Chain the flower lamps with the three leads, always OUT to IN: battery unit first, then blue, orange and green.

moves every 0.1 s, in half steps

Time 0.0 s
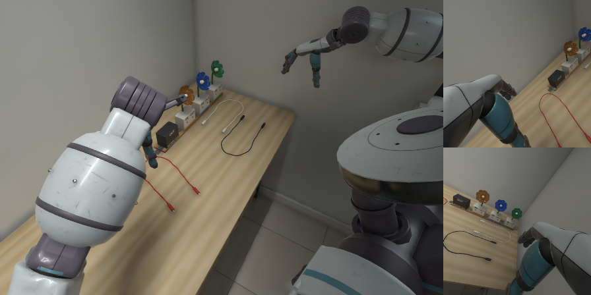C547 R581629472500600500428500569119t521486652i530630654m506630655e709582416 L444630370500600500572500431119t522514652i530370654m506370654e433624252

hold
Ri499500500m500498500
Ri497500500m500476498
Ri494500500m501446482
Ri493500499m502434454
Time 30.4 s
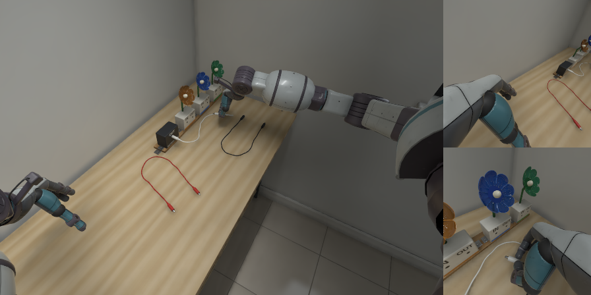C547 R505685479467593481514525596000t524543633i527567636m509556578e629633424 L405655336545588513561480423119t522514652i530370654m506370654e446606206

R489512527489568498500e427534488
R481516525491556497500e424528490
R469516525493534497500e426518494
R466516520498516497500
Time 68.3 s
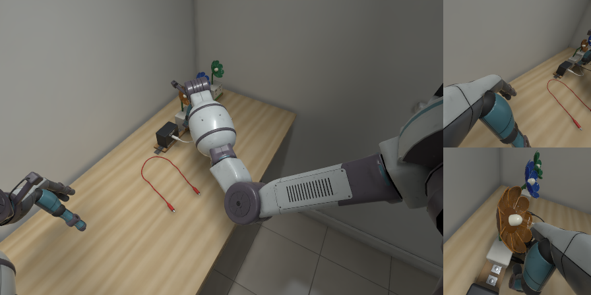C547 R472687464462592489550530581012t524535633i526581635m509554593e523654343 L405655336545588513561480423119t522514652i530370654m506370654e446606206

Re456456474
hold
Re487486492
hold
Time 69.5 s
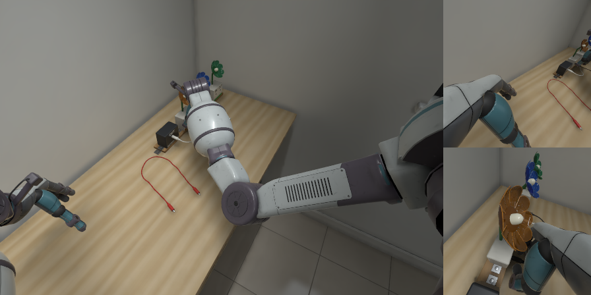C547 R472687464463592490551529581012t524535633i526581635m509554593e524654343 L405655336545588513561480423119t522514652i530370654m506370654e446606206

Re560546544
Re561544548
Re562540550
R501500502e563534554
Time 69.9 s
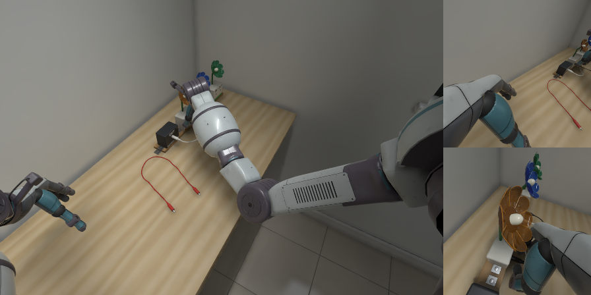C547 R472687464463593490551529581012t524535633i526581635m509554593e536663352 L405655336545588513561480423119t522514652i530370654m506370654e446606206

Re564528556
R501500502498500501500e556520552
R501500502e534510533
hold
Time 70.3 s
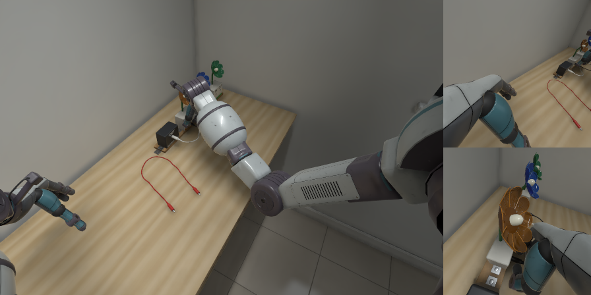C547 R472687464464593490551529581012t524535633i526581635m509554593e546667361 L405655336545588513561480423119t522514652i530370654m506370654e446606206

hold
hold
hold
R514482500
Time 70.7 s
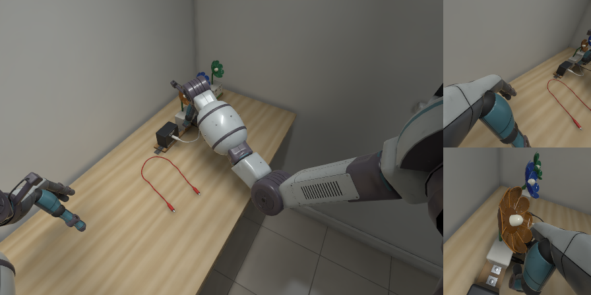C547 R472687464463592489551530581012t524535633i526581635m509554593e546667361 L404655336545588513561480423119t522514652i530370654m506370654e446606206

R528466496
R542462491
R545472485
R544478473
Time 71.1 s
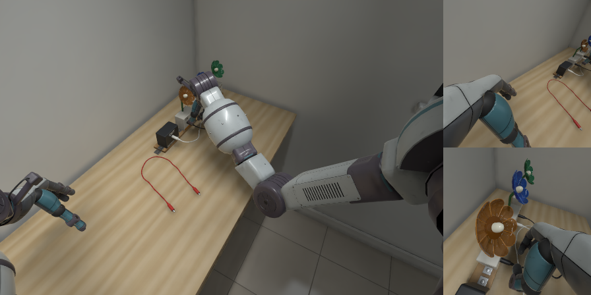C547 R479681462463592490551529581012t524535633i526581635m509554593e549670360 L405655336545588513561480423119t522514652i530370654m506370654e446606206

R536476460502500499500
R521470433507498496500e523528463
R505462410511494495500e542534472
R495470398512478497500e557540474
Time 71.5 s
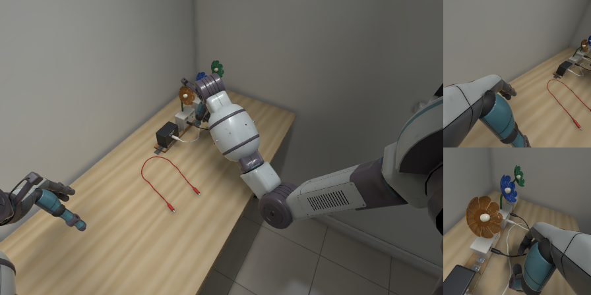C547 R484675450464593494550525583012t524535633i526581635m509554593e554675354 L404655336545588513561480423119t522514652i530370654m506370654e446606206

R495482402511458498500e563538475
R493496418507438500500e568536486
R494502437506428501500e596530532
R496506450506422501500e625520580
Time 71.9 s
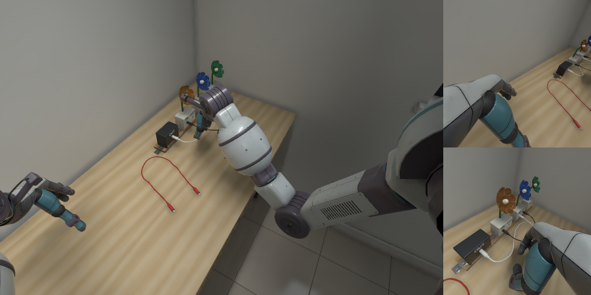C547 R483673433469594488517517597012t524535633i526581635m509554593e569683353 L405655336545588513561480423119t522514652i530370654m506370654e446606206

R497504456504422502500e633504606
R497506456502420503500e610496586
R496508455501420504500e580494555
R493506454500420507500e559494535
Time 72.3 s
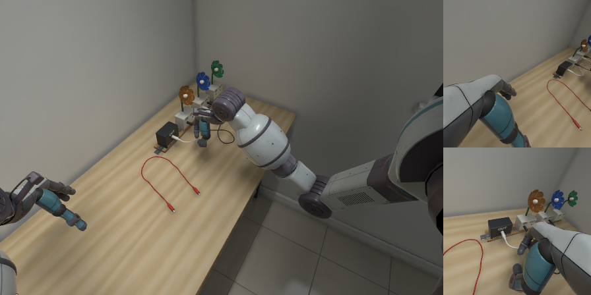C547 R483675423478595478465513593012t524535633i526581635m509554593e591683369 L405655337545588513561480423119t522514652i530370654m506370654e446606206

R492506455500422507500e549492534
R495508456500422507500
R495510456500422507500
R495510456498422508500
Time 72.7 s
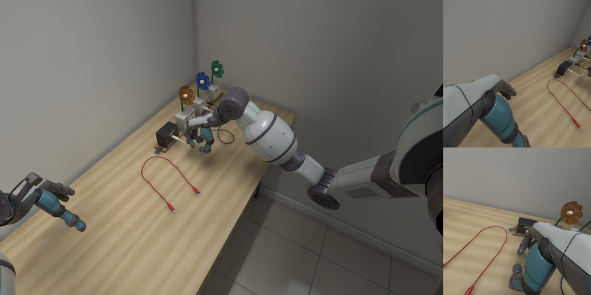C547 R482676413490595471422510562012t524535633i526581635m509554593e599680377 L405655336545588513561480423119t522514652i530370654m506370654e446606206

R493514457498422508500
R492516455497422509500
R493522454496422508500e491480530
R493526454496424508500
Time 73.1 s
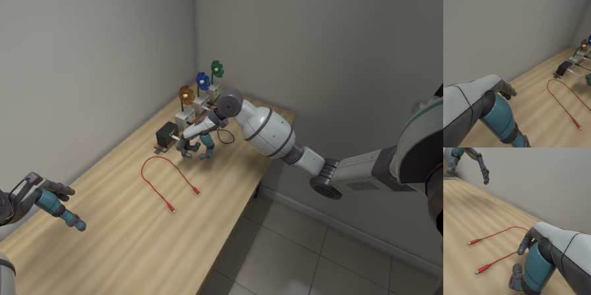C547 R481679404502595469401506513012t524535633i526581635m509554593e601676384 L405655336545588513561480423119t522514652i530370654m506370654e446606206

R492530452494424506500
R492532452494424506500
R493532454494426506500
R495528463496436505500
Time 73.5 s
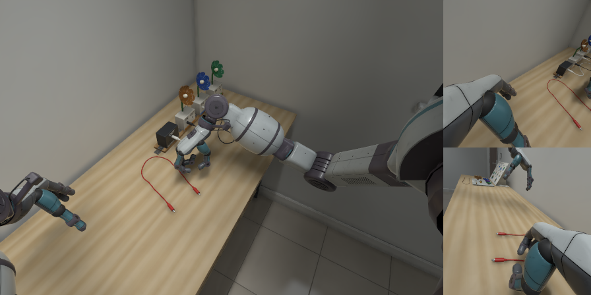C547 R481686395514595471407502462012t524535633i526581635m509554593e595672389 L405655336545588513561480423119t522514652i530370654m506370654e446606206

R496522472497450502500e459488508
R496512483497472502500
hold
hold
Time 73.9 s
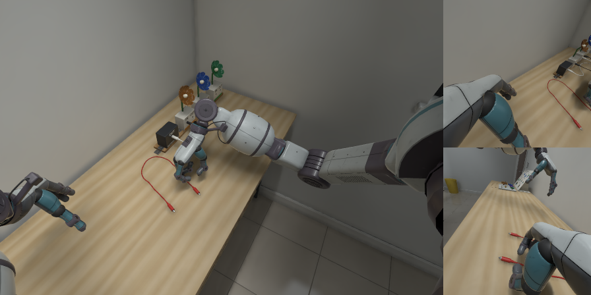C547 R480689391518595474419500442012t524535633i526581635m509554593e590671390 L404655336545588513561480423119t522514652i530370654m506370654e446606206

R500500500499500498500
hold
hold
R501512487500494500500
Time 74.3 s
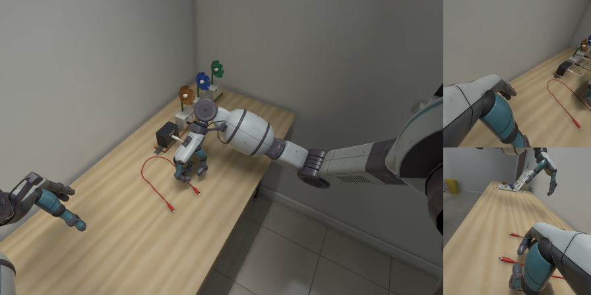C547 R480689391519594473419500442012t524535633i526581635m509554593e590671390 L405655336545588513561480423119t522514652i530370654m506370654e446606206

R504526473500490500500
R505534468500488500500
R504532473500490500500
R502528484
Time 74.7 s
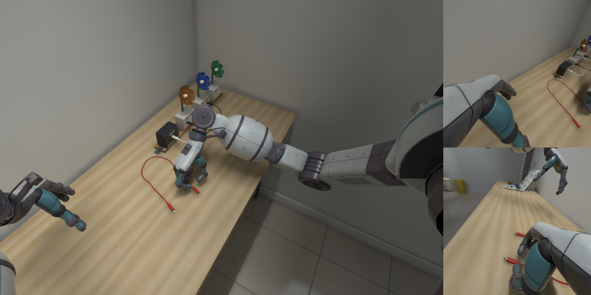C547 R481694385521594475423500436012t524535633i526581635m509554593e590672388 L405655336545588513561480423119t522514652i530370654m506370654e446606206

R502524492500498500500
R501520497
R502518499
R500514500
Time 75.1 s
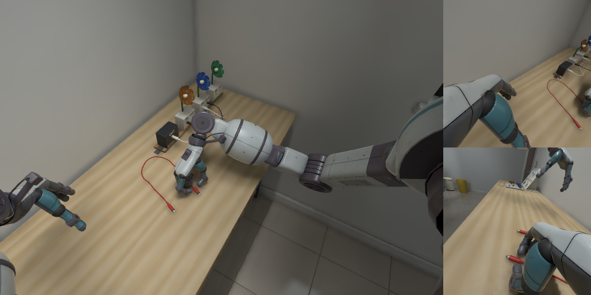C547 R481699384521594475424500436012t524535633i526581635m509554593e591673386 L405655336545588513561480423119t522514652i530370654m506370654e446606206

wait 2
R500500500
hold
R500502500
R500504500
R500506500
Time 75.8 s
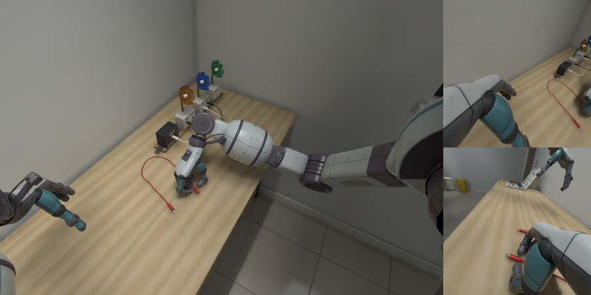C547 R481699384521595475423500436012t524536633i526581635m509554593e591673386 L405655336545588513561480423119t522514652i530370654m506370654e446606206

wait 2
Rt500502500i500497500
Rt500504500i501495500
R500504500
Ri500496501
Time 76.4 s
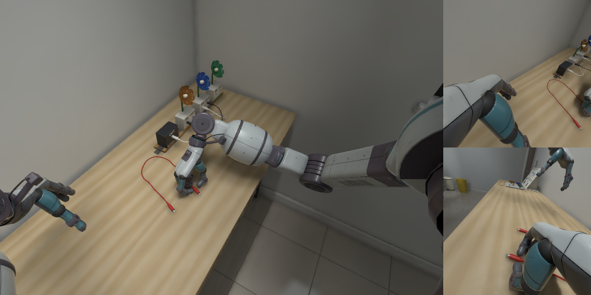C547 R481700385521595475423500436007t525538633i527577635m509554593e591673386 L405655336545588513561480423119t522514652i530370654m506370654e446606206

hold
Ri500499500
Rt499498501i500499500
Rt500505498i501494497m500500498
Rt501511495i502488494m500499496
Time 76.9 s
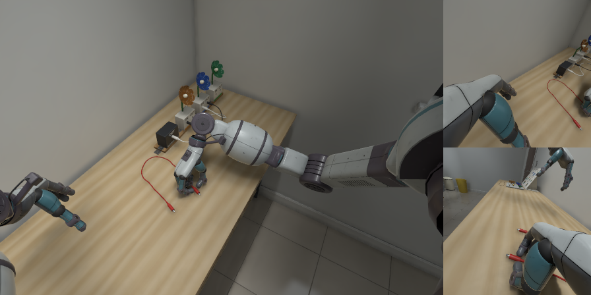C547 R481700384521595475424500436004t525540632i527573635m509554592e591673386 L405655336545588513561480423119t522514652i530370654m506370654e446606206

Rt501512495i502489494
Rt502514494i503487494m500500496
Rt501510497i502490496m500500496
R499498498t500507498i500492497m500500496
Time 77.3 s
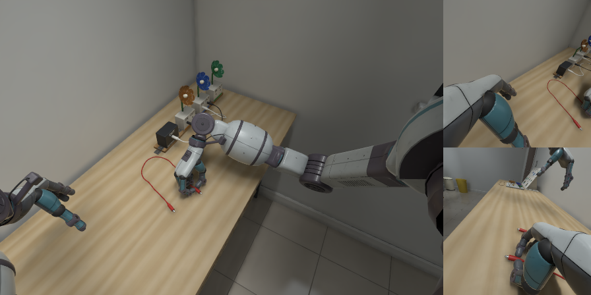C547 R481700385521594475424500436000t525544632i531569634m509554587e591673386 L405655336545588513561480423119t522514652i530370654m506370654e446606206

R500496500t500506497m500500496
R500486500t501506497i500494497m500500496
R499466503t501505498i501495497m500500496
R502452513502510499500m500500496
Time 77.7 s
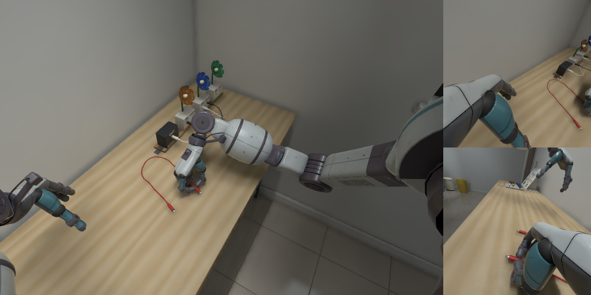C547 R481697384521594475424500436000t525544632i527569634m509554582e590673387 L404655336545588513561480423119t522514652i530370654m506370654e446606206

R505452530503528498500m500501497
R510460548504548495500t501507498i501493497
R514466565503564493500t501509497i502491496m500502499e545510496
R514468575503572493500t501510496i502489495e547512491
